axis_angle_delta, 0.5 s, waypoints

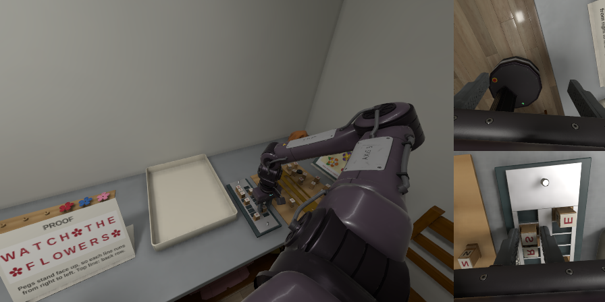R 298 -521 41, 0 0 -100, 42 91 0, 30. L 444 267 292, 0 0 -100, 67 -75 0, 110. Base. Camera 112 -68 666, 54 -61 -58, -75 -66 0

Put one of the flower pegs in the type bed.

right position: 0.8 -0.3 4.3; rotation: -0.02 -0.02 1.00 8.2
left position: 0.0 0.0 0.0
base: 0.0 0.0 0.0
